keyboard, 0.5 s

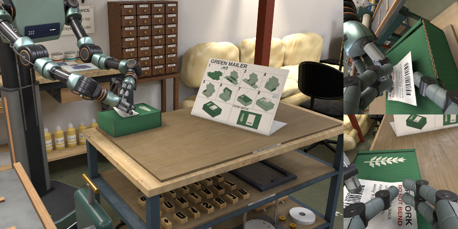R -180 527 1550, 68 57 47, 57 -1 -82, 5, tips 0 -12 145, 12 11 146, -12 8 146. L -224 517 1615, -17 48 -86, -21 84 50, 26, tips 0 24 145, 12 -19 147, -12 -18 146. Base. Camera 636, 0 33 94, 100 0 0

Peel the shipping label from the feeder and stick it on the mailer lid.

R> z8 middle 0 2 1 L> a15 r1 w21 x4 thumb 0 -4 1
